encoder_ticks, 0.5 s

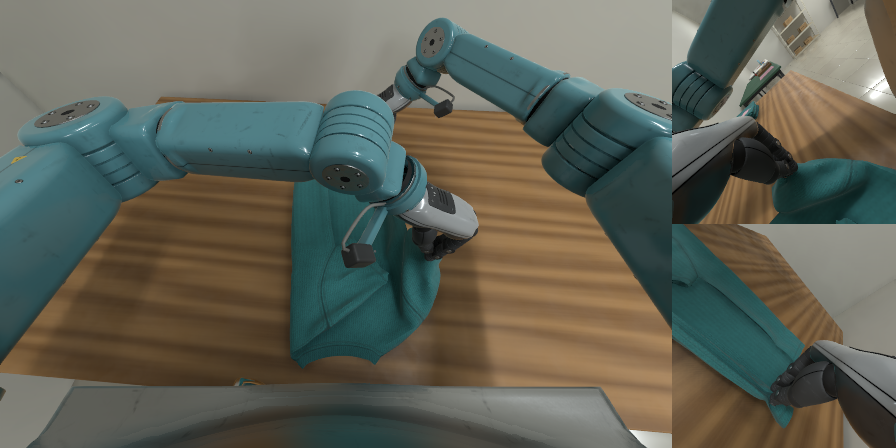R joints 92 16 -81 48 104 -68 -63, 643 -92 59, 7 -10 -99, 5 99 -10, 0, tips 15 39 126, 22 51 126, 4 49 126. L joints 90 9 -83 114 71 -58 17, 335 -138 126, 0 -10 -99, -1 99 -10, 0, tips 12 -49 123, 21 -46 124, 3 -52 126. Torso joints 226. Base. Head 0 58. Camera 171 0 465, 53 0 -85, 0 -100 0
3094,2231,1124,2593,3235,1270,1332,0,15,39,126,22,51,126,4,49,126,3076,2150,1106,3349,2853,1388,2239,0,12,-49,123,21,-46,124,3,-52,126,226,0,0,2048,2048,2709

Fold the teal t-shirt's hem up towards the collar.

3105,2212,1107,2598,3210,1273,1363,0,20,80,105,18,25,112,5,35,118,3055,2246,1120,3435,2849,1408,2225,0,19,-77,106,18,-28,114,5,-39,119,226,0,0,2048,2048,2709
